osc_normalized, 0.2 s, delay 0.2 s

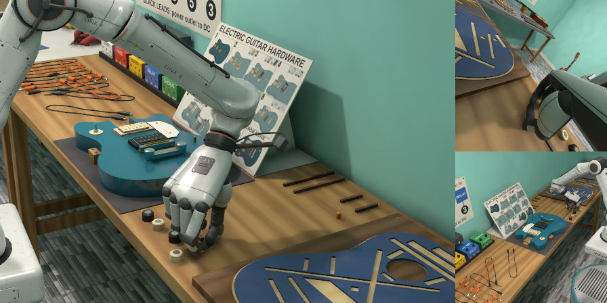R 476 -181 801, -5 -4 -100, -81 -58 7, 3, tips 24 48 155, 26 82 157, 9 61 94, -14 58 84, -30 58 76. Base. Camera 3 -1236 1520, 40 82 -41, 90 -43 2

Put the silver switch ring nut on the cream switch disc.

[0.002, 0.006, 0.076, 0.000, 0.000, 0.028, 1.00, 0.000, 0.000, 0.000, 0.000, 0.000, 0.000, 0.000, 0.008, -0.004, 0.003, 0.012, -0.010, 0.000, 0.000, 0.000, 0.000, 0.000, 0.000]
